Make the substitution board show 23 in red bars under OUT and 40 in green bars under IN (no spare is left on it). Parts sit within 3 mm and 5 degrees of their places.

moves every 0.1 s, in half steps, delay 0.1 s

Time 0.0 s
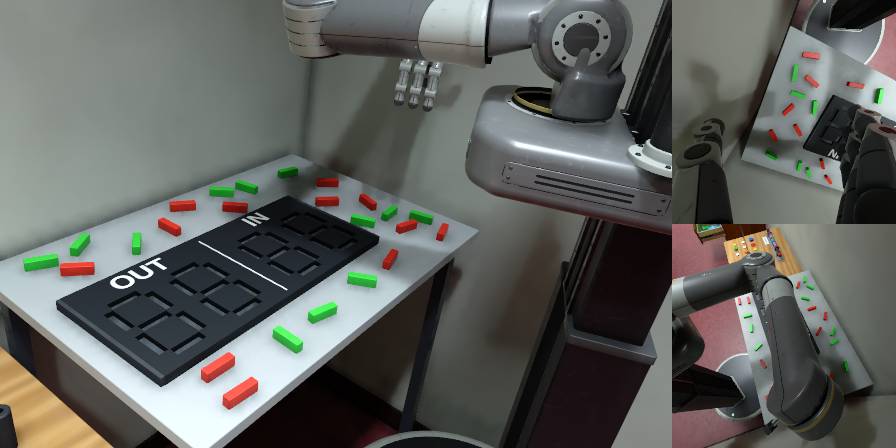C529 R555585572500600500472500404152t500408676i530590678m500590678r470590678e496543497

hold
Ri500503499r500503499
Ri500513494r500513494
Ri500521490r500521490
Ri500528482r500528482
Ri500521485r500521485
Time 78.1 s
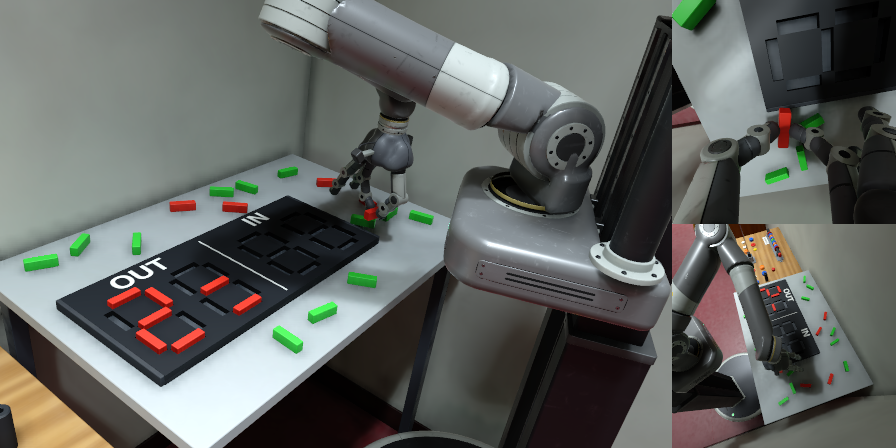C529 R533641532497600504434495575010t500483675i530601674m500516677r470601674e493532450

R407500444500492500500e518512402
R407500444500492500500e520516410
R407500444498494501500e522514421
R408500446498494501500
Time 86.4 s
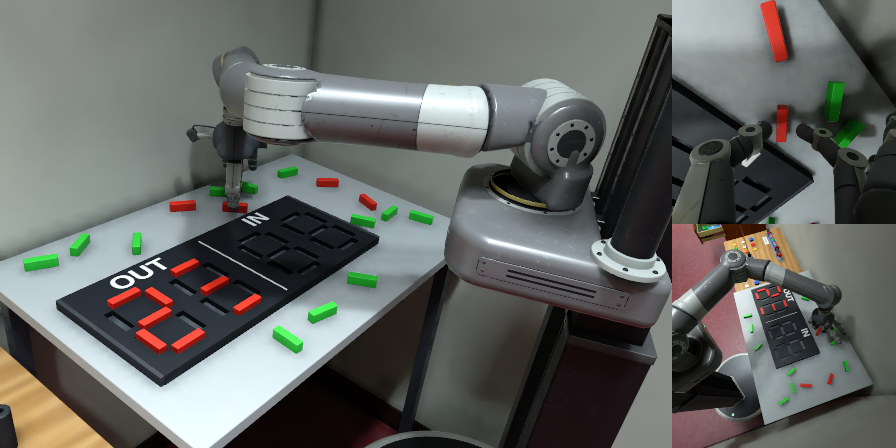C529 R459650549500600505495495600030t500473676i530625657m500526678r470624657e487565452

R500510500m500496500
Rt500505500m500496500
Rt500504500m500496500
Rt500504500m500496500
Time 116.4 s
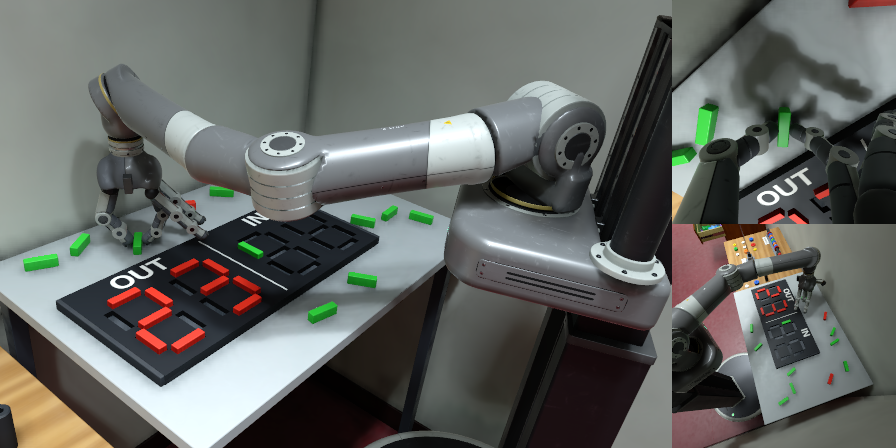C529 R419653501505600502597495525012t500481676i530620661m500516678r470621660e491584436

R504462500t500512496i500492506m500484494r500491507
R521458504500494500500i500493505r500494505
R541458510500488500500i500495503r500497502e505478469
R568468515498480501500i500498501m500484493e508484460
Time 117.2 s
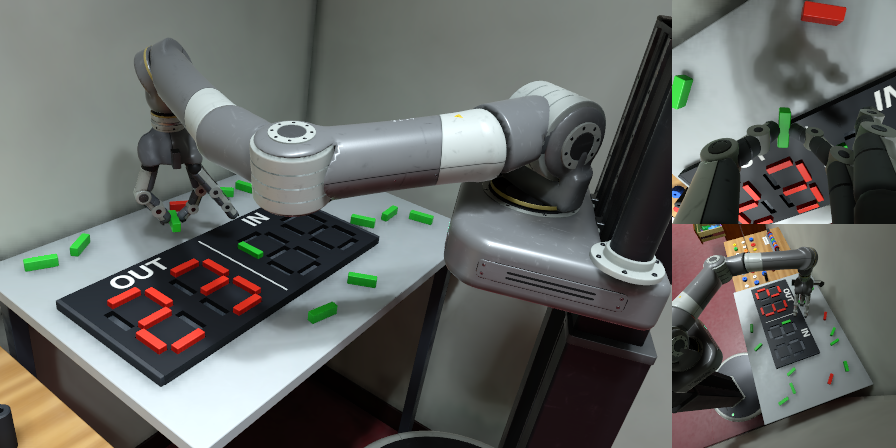C529 R438641505503600502590497544010t500482675i530603673m500516678r470607671e493575424

R607500526501468497500e509482476
R606502524499468498500e506474482
R604502525500468500500e505472485
R599506524500470500500e501476497
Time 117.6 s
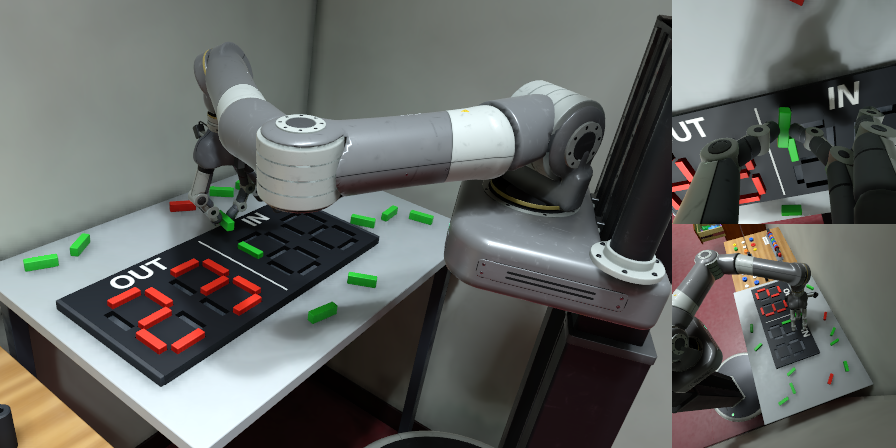C529 R462641511502600502577498564010t500482675i530603673m500516678r470606671e495570417

R591512522499474498500
R570520516501480497500
R547520511501486497500
R527516507499492498500
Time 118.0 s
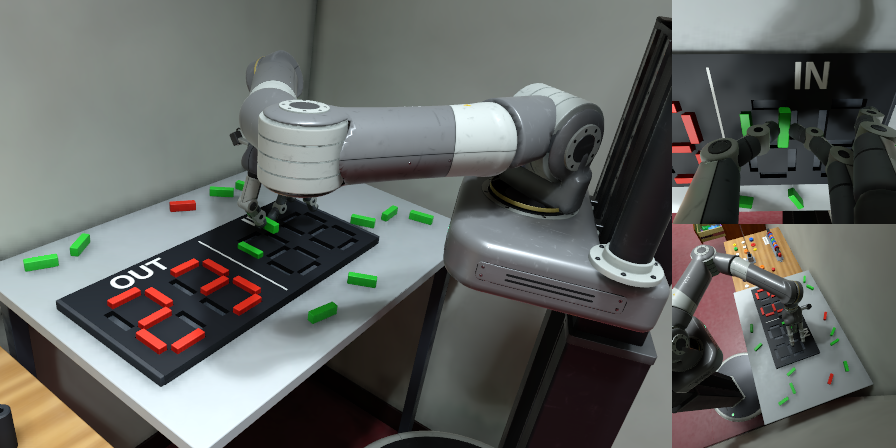C529 R481643515500600502562498578010t500482675i530603673m500516678r470606671e496566417

R515508505499496498500
R508504502
R503502501
hold
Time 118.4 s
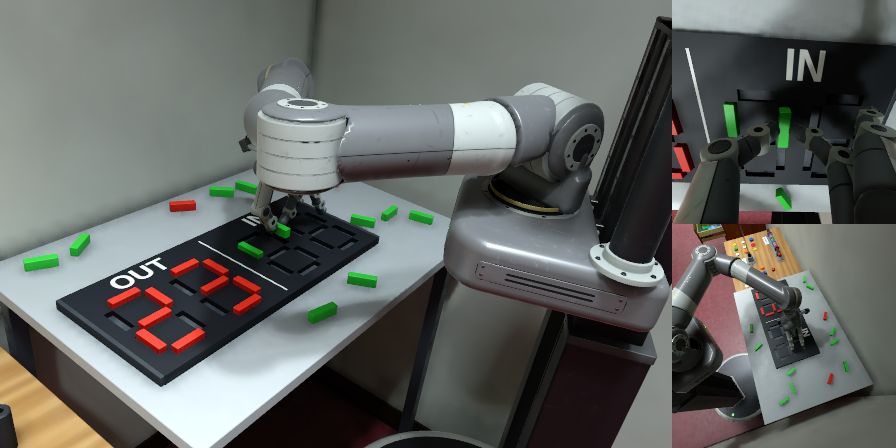C529 R485646516501600501559498581010t500482675i530603673m500516678r470606671e495566418

hold
hold
R499506498
R498512497
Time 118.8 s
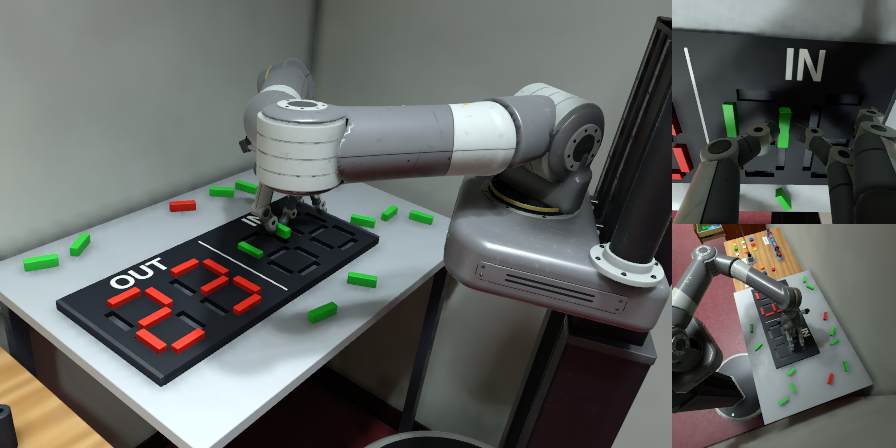C529 R485646516501600501559498581010t500482675i530603673m500516678r470606671e495566418

R498512497
R500510500
R501508502
R500508500501500502500
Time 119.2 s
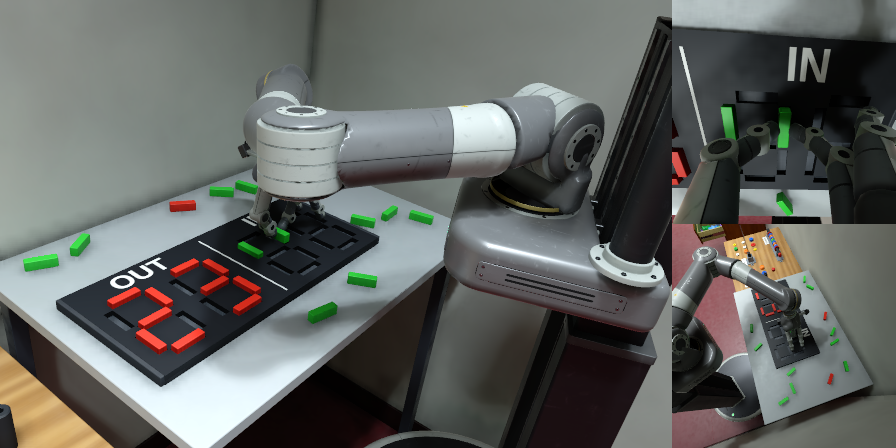C529 R485649516501600501559498581010t500482675i530603673m500516678r470606671e495568417

R500508500e503514493
R500506500e502516499
R500506500e500504500
Re500500500
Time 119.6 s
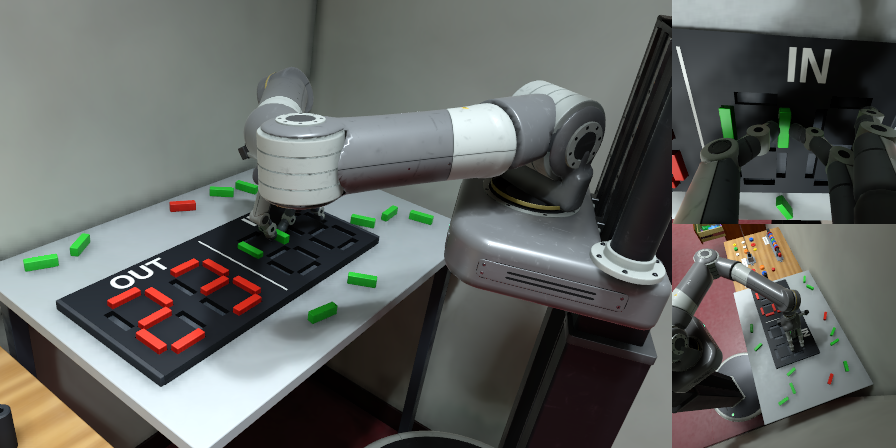C529 R485650516501600502559498581010t500482675i530603673m500516677r470606671e496570417

hold
hold
R500500500t500508497i500504498m500487495
R500498500t500503499i500501499m500496499
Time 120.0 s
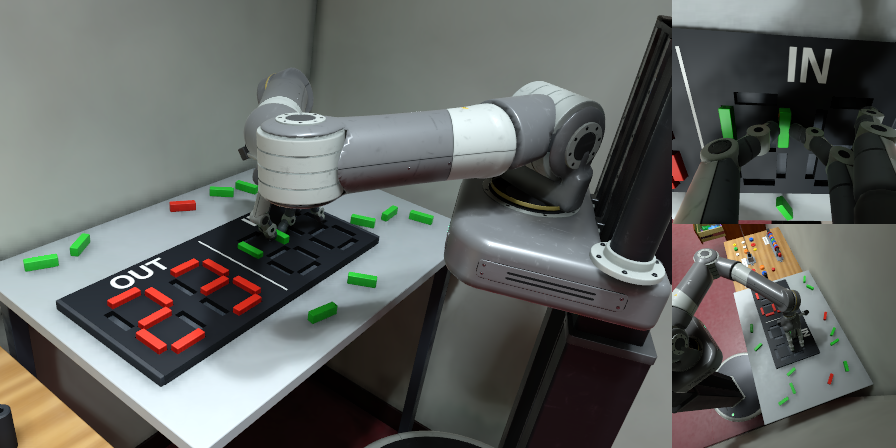C529 R485650516501600502559498581010t500483675i530603673m500516677r470606671e496570417

R500496500t500499500i500501500m500501500
R501492502t500498500i500499501m500502500
R503482505502500499500t500497500m500503500
R507474512502500496500t500496500m500504500
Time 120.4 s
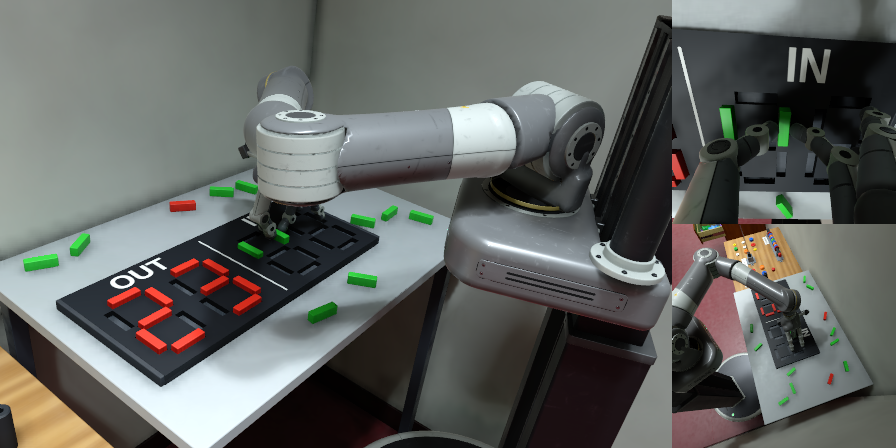C529 R485648516501600502559498581014t500481676i530604673m500518678r470606671e495569417

R514476519502500496500t500489500i500510494m500510500r500509494
R519482528503500498500i500511492m500509500r500513490
R518492526503500498500i500516488r500513490
R515500521503500498500i500512491r500509493e496514512
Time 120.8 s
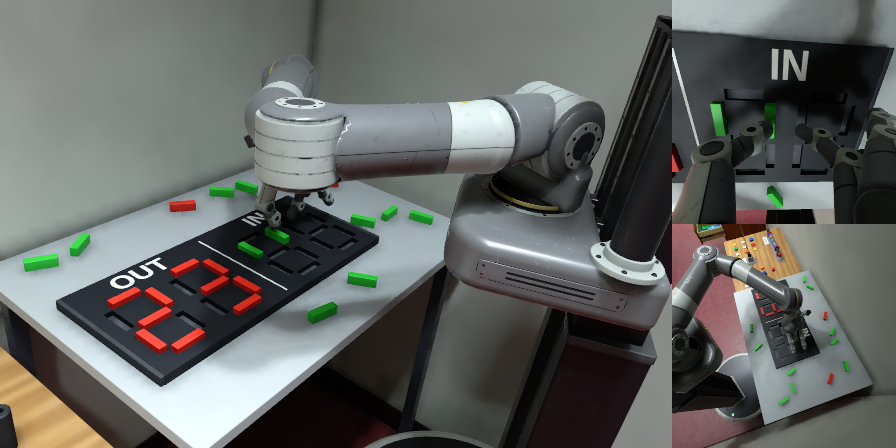C529 R488644521503600504559495580031t500472676i530611668m500527678r470613666e494566419

R506510510t500498500i500510492r500509493e499520505
R500518500502500499500i500506495m500501500r500509492
R498520497i500503497r500505495
R498518497r500503497
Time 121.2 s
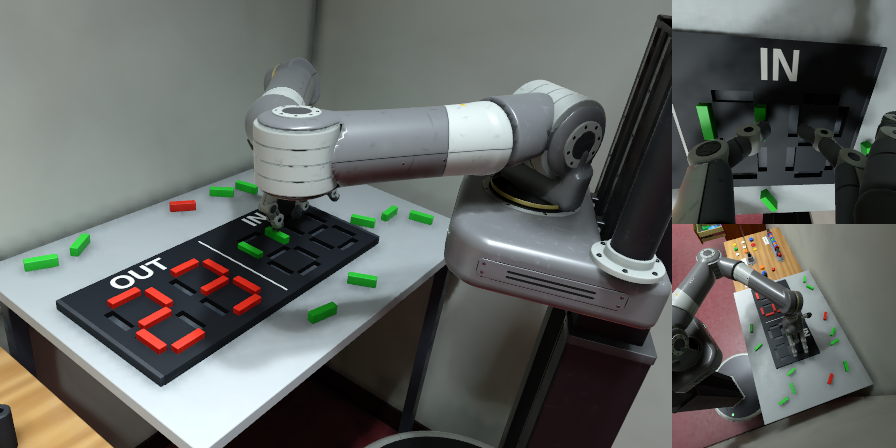C529 R490646523504600506559493580035t500471675i530623659m500529678r470622659e494569421

Rt500498501i500502498
Rt500497501i500504497
R502508499
Rt500496502i500503498
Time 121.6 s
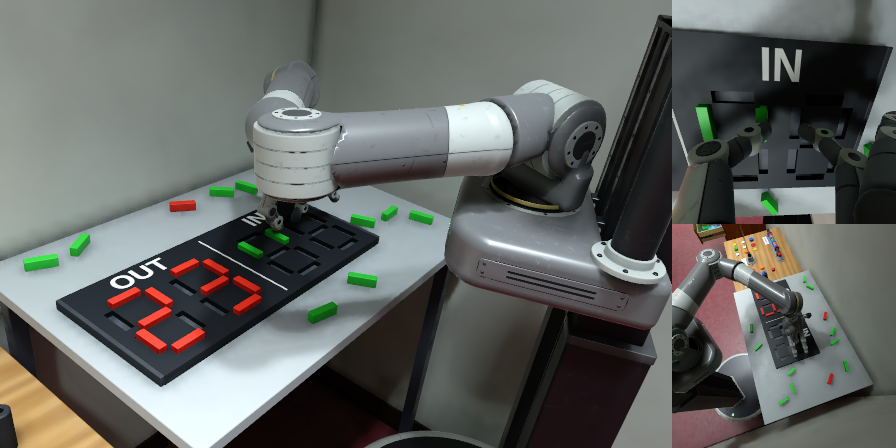C529 R489647522503600505559494580034t500471675i530623658m500529678r470624657e494570421

R502506499t500495502
R500496500
R502482496t500494502
R515472486498494497500t500497501
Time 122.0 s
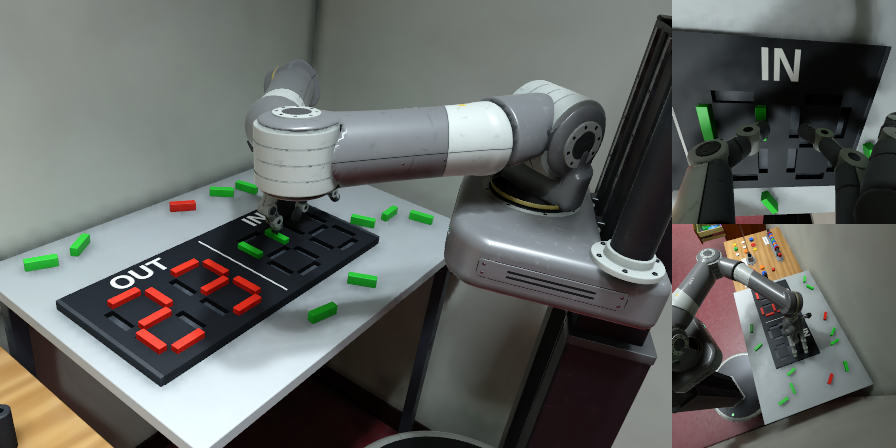C529 R489646522504600505559494580037t500468676i530624657m500529678r470624657e494569421

R530472472496490493500t500501500
R546482460494484490500t500502499
R559492447492478486500e518472464
R566498439490476483500e522478459
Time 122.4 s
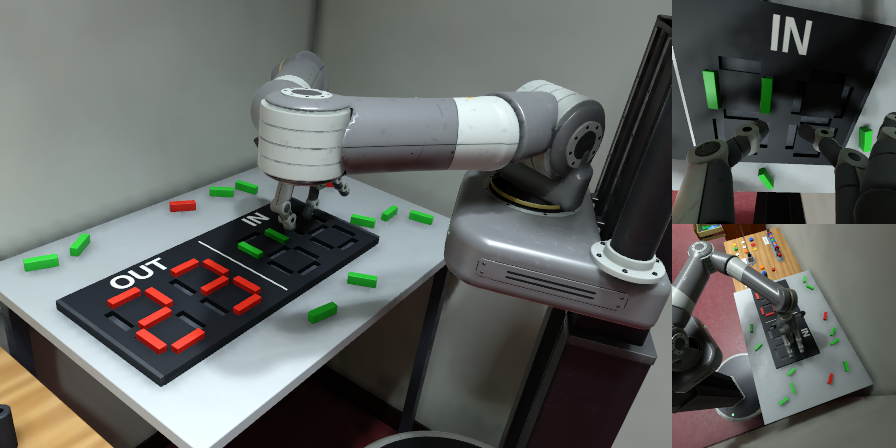C529 R497641515509600503551493586038t500468676i530624658m500529678r470624657e496562416

R571500436490474480500e527476456
R573500435490474480500e531478451
R571502436491474482500e535486446
R567510438493476481500e538496447
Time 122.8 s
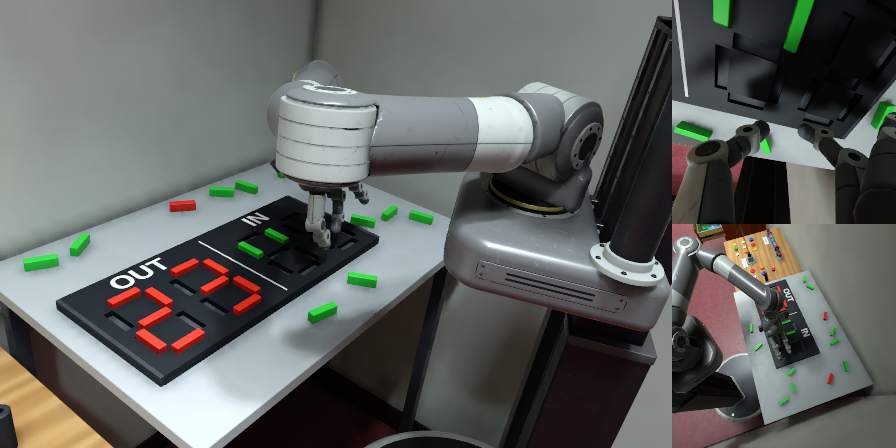C529 R513641501521598499532494595037t500469676i530624658m500529678r470624657e502557406

R562516444494478483500e539504448
R547520457496482486500
R533520470496488490500
R519514481499494494500
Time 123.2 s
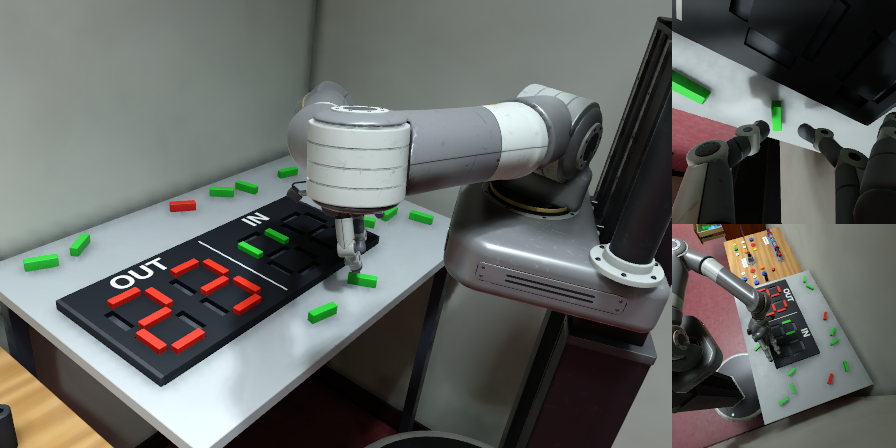C529 R526645490532595501516494599037t500469676i530624658m500529678r470624657e510558394

R511508491498496497500
R504504495
R500502500
hold
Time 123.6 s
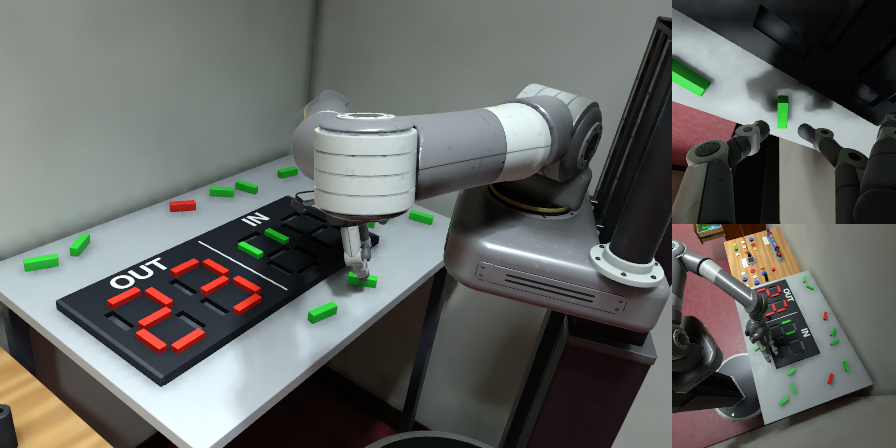C529 R528647488534594500513495599037t500469676i530624658m500529678r470624657e512559392

hold
R500512500t500504500m500496500
R501524502502500499500t500505500m500495500
R501526502t500505500
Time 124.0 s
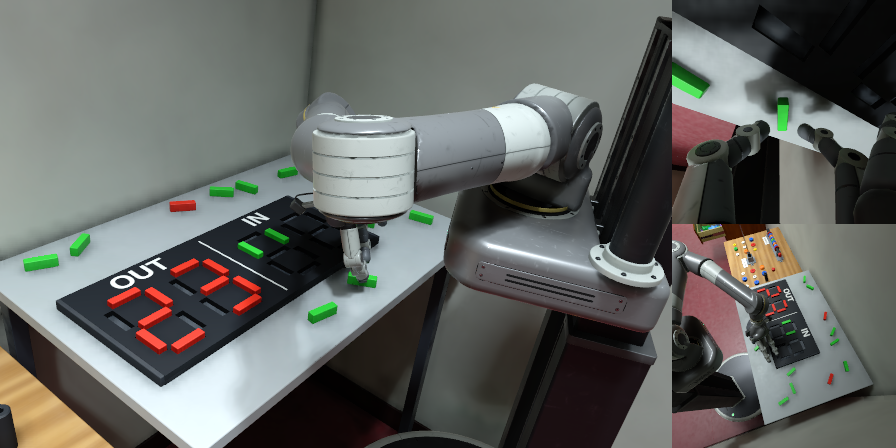C529 R528648488534594500514495599034t500470676i530624658m500528678r470624657e512560392

R501522502t500505500m500495500
R500516500t500505500m500495500
R500508500t500505500m500495500
R500504500t500505500m500495500
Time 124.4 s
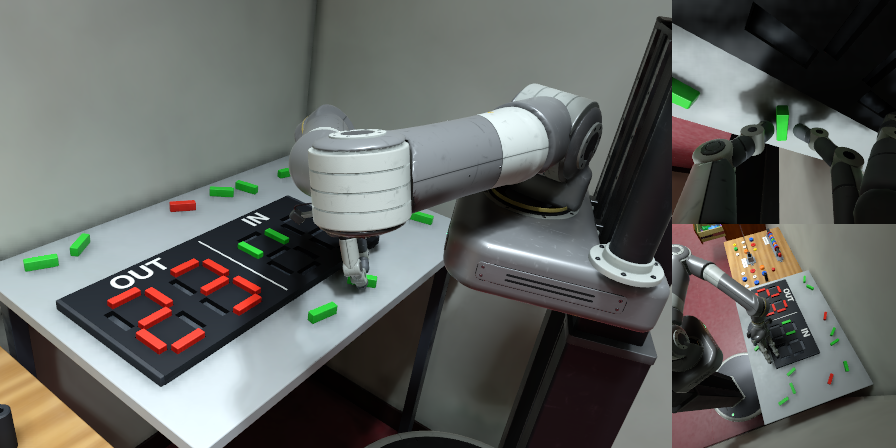C529 R528653488535594501513494599023t500475676i530624658m500522678r470624657e512564392

Rt500505500m500495500
Rt500505500m500495500
Rt500505500m500495500
Rt500501500m500499500
Rt500504498i500499500m500492497r500498502
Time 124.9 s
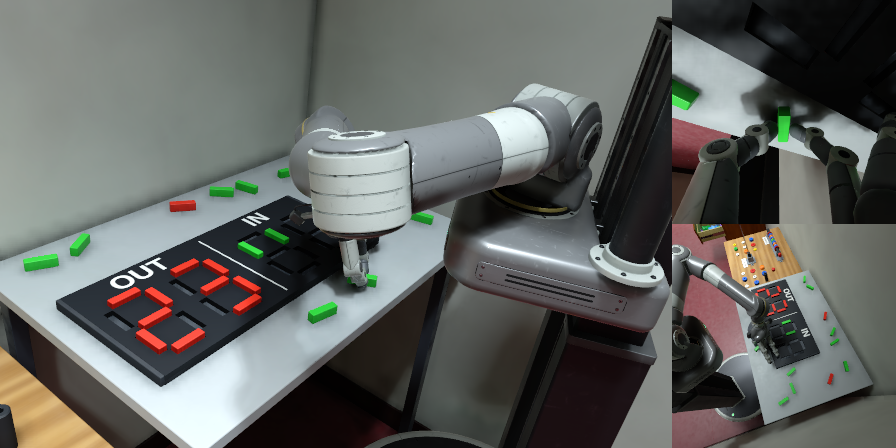C529 R528653488534594501513494599013t500481676i530624658m500517679r470624657e512564392

Rt500508496i500495504m500486493r500493506
R500496500t500511495i500492507m500482492
R500488500i500492506r500492506
R500474500t500511496i500494504r500492506e501482502
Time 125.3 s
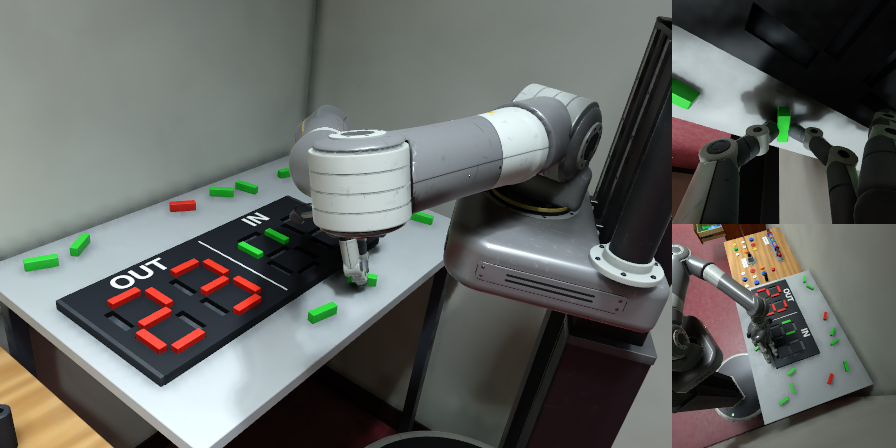C529 R528652488535594501513494599010t500482675i530616665m500515677r470619662e512564392

R498464501i500495504r500492506e500474504
R486460508499506498500i500493505r500492505e489470516
R474464518497514499500i500492505r500492505e476474529
R457470529498522501500i500496502r500492505e464480548
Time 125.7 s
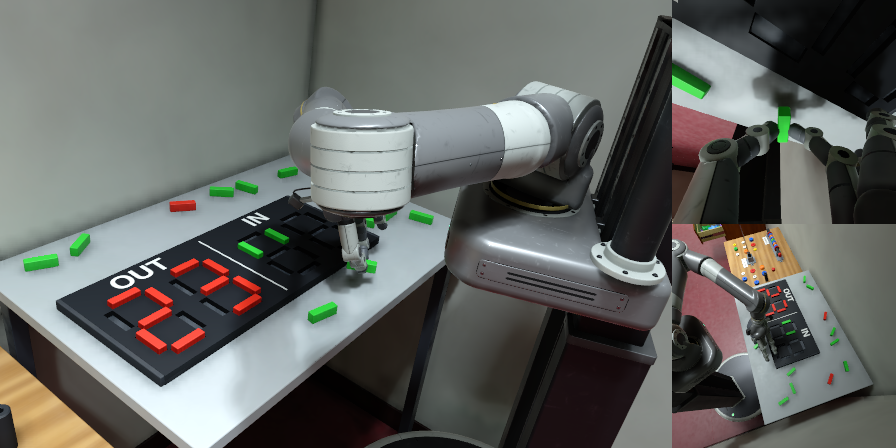C529 R526644489535594499517495598010t500482675i530609670m500515677r470609669e511558393

R445476536498530501500i500500499r500492505e455486560
R438488540497534499500i500499501r500492505
R434502542497534499500i500495503r500494503
R438510540498532501500
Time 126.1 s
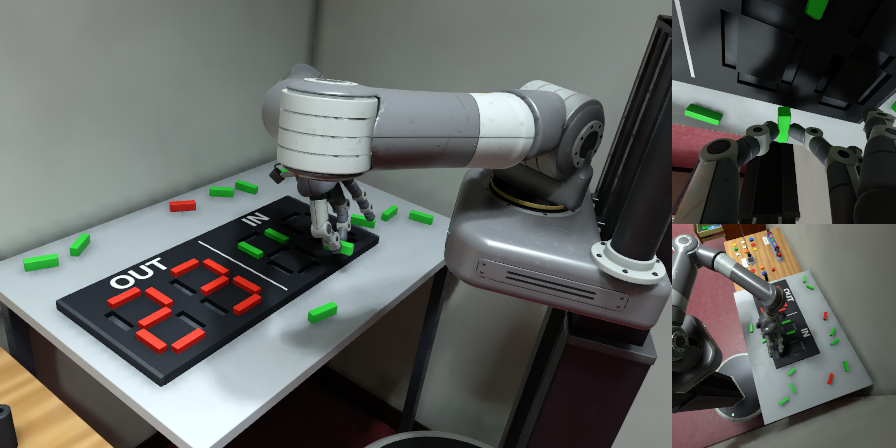C529 R513641497533594490539496592010t500482675i530606671m500515677r470600674e502555406

R445516536499530503500i500500499
R457520529499522503500i500501499r500498501
R469518519499516503500i500499500r500497501e485522530
R483512510499510503500i500495502
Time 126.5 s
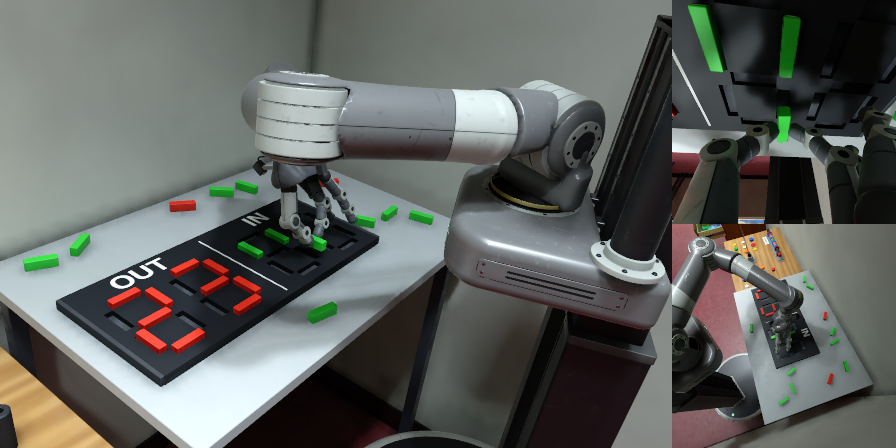C529 R502644504530594483556497583010t500482675i530602673m500515677r470597676e494558420

R491506505501504502500
R497504502i500495502
hold
hold
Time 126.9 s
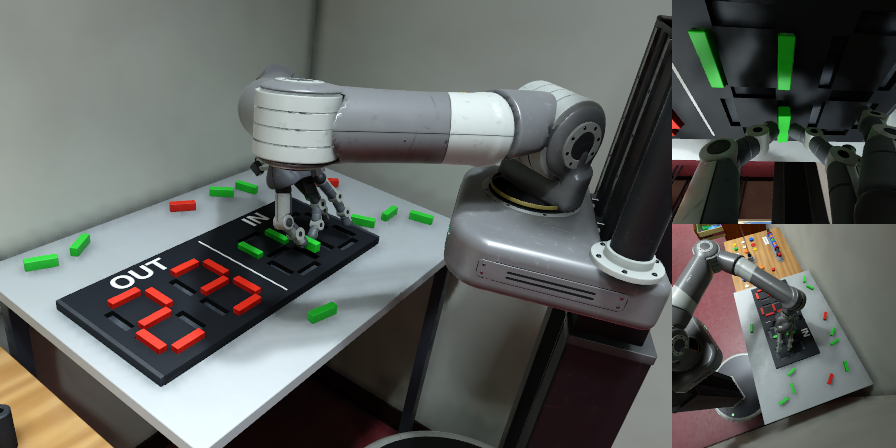C529 R500646505529594482559497581010t500482675i530597675m500515677r470594676e493560422

hold
R500506500502500499500
R501514497
R501514497502500499500
R500510500
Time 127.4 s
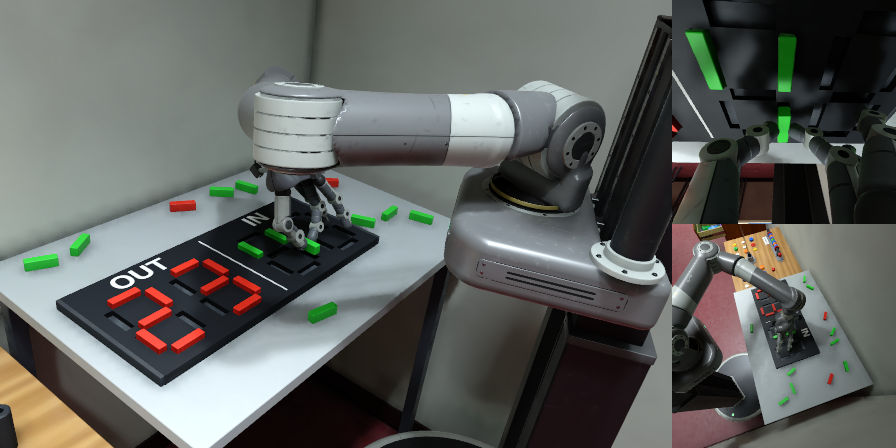C529 R500647505529594482559497581010t500482675i530596676m500515677r470594676e494562422

R501508502
R500508500
R500508500
R500508500
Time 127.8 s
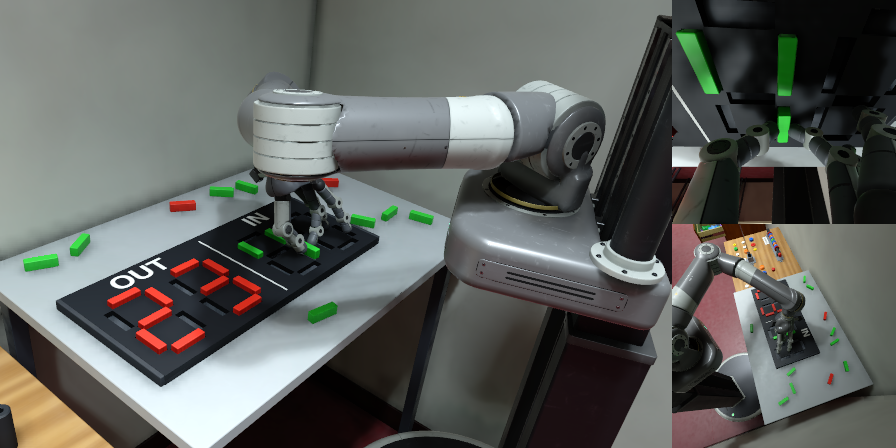C529 R500649505530594483559496580010t500482675i530596676m500515677r470594676e494564421

hold
hold
R500504500t500505498m500491497
R500502500t500499500m500499500
R500500500t500498500m500501500
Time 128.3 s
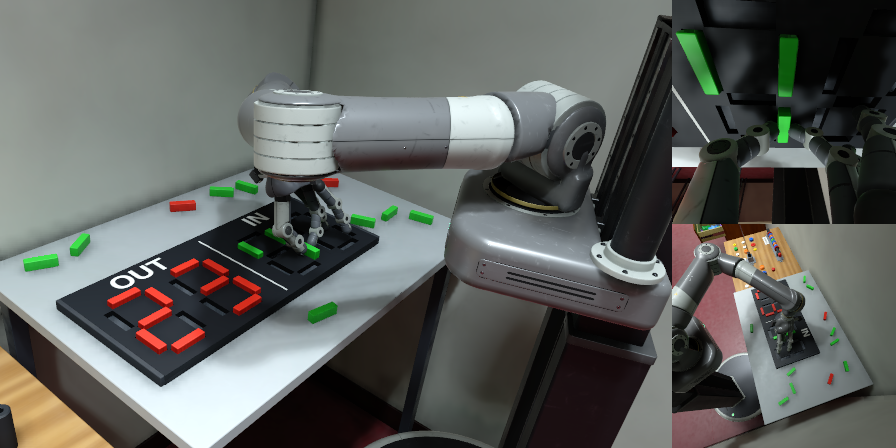C529 R500650505529594483559496581010t500482675i530596676m500516677r470594676e494564421

R501494502t500497500m500502500
R505484504508500509500t500496500m500503500
R512474509515500521500t500492500i500508496m500509500r500509496
R520474514518500526500t500488500i500518490m500511500r500519490
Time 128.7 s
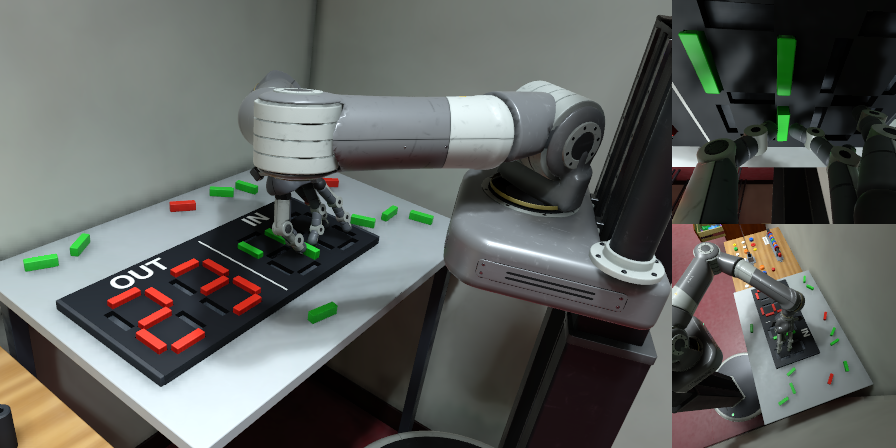C529 R500648506527595485559496580016t500479675i530596676m500518678r470594676e494563420

R522480521522500524500t500491500i500520488r500520489e518518461
R522492524522498521500t500495500i500518488r500516489
R519500516520498518500i500513490r500510492
R510510508i500509493r500505496
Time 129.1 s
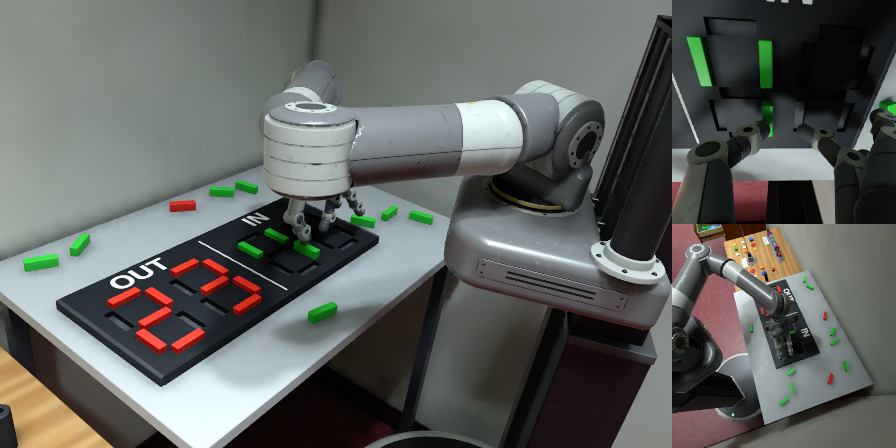C529 R505644510509600500559495580036t500469675i530615665m500528678r470615665e498565412

R503516501504500502500i500506495r500506495
R497520499
R498518497r500505496
R499514498t500499501r500505496
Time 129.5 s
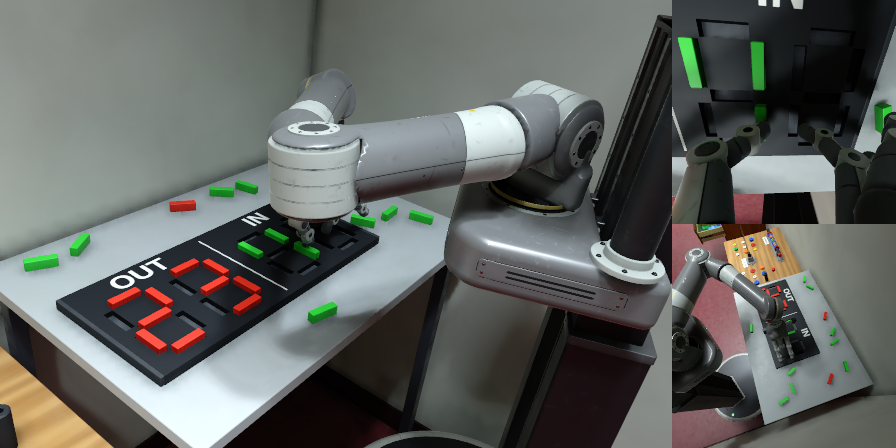C529 R506646511504600506559493580035t500470675i530624658m500529678r470618663e500570409

hold
Rt500498502r500505496
Rt500497502
R500506500
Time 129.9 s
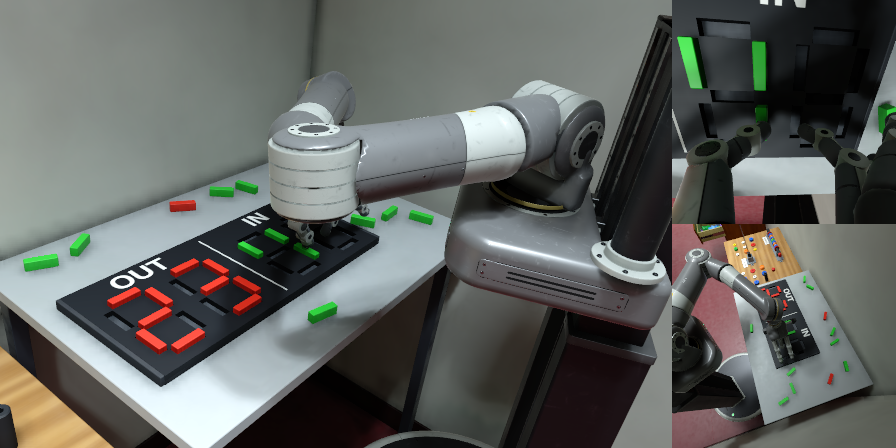C529 R505647511503600505559494580035t500471675i530624657m500529678r470623658e500570409

R500496500t500496502r500502498
R501484502t500496502
R498474513502506499500t500498501
R495474526500516500500t500500499e485494526
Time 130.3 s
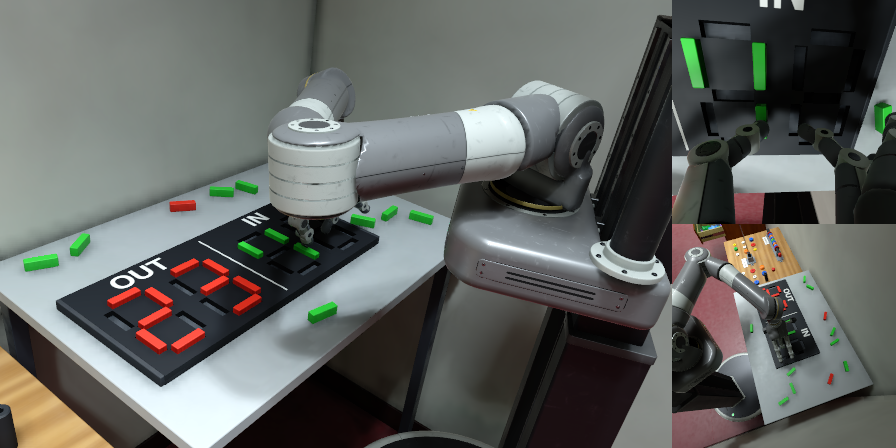C529 R505645511504600505560493580038t500468677i530624657m500529678r470623659e500568409

R488484542500524500500t500501499
R487490555500530500500
R486494562500534500500
R487500567500536500500
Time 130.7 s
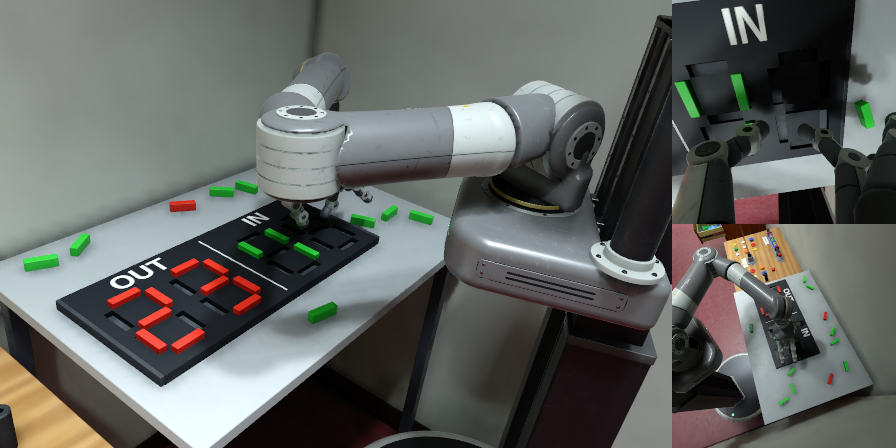C529 R503641521505600505574493566037t500468676i530624657m500529678r470623659e495568418

R487500567500536500500e477520573
R486500565501536502500
R486500565501538502500
R486500565501538502500
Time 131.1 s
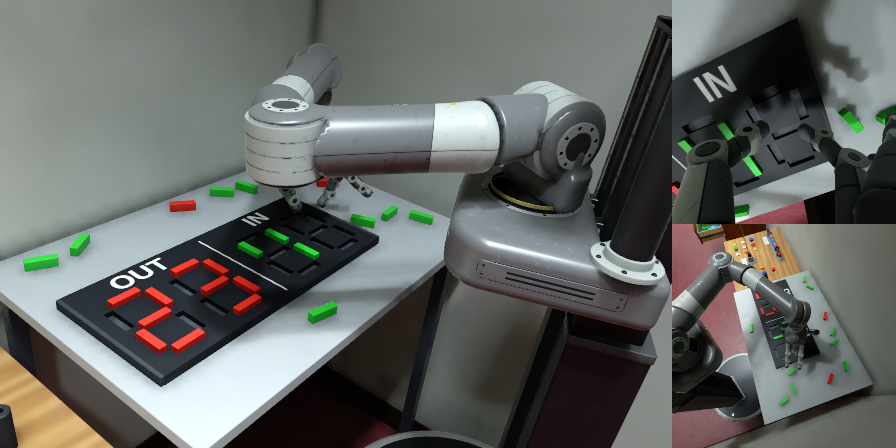C529 R500641536506600503590493543037t500468676i530624657m500529678r470623659e490571434

R487500567501536502500
R486500565501536502500e493518570
R486500565501536502500e497522568
R486500565501536502500e500520568
